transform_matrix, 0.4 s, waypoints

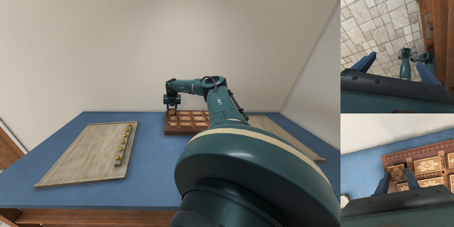R 470 -705 80, 18 -28 -94, -84 -55 0, 42. L 300 280 148, 1 1 -100, 0 -100 -1, 110. Base. Head -57 30. Camera 78 -76 472, 47 -73 -50, -84 -54 0
right matrix: 0.516 -0.838 0.180 0.470 -0.789 -0.546 -0.281 -0.705 0.334 0.003 -0.943 0.080; gripper: 0.042
left matrix: 1.000 0.000 0.009 0.300 0.000 -1.000 0.006 0.280 0.009 -0.006 -1.000 0.148; gripper: 0.110
base: 0.000 0.000 0.000
head: -0.999 0.522

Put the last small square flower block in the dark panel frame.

right matrix: 0.505 -0.842 0.189 0.464 -0.786 -0.539 -0.301 -0.712 0.356 0.004 -0.935 0.079; gripper: 0.033
left matrix: 1.000 0.001 0.000 0.300 0.001 -1.000 0.000 0.280 0.000 0.000 -1.000 0.148
head: -0.996 0.520
